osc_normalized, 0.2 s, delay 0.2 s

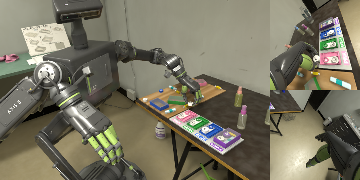R 380 -327 249, 0 0 -100, 100 0 0, 96, tips 15 -12 123, 21 106 124, 4 106 125, -13 107 122, -28 104 102. L 417 279 74, -1 -1 -100, -100 -1 1, 21, tips 16 -29 123, 24 -65 125, 6 -66 125, -10 -42 56, -22 -42 51. Base. Camera 709 -628 620, -51 74 -44, 84 53 -8

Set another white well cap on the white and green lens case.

[0.006, -0.006, -0.004, 0.000, 0.000, 0.000, -1.00, 0.000, 0.000, 0.000, 0.000, 0.000, 0.000, 0.000, 0.000, 0.000, 0.000, 0.000, 0.000, 0.000, 0.000, 0.000, 0.087, -0.188, -0.067, -0.003, -0.001, 0.089, 0.86, 0.000, 0.000, 0.000, 0.000, 0.000, 0.000, 0.000, 0.000, 0.000, 0.000, 0.000, 0.000, 0.000, 0.000, 0.000, 0.000, 0.000, 0.000]
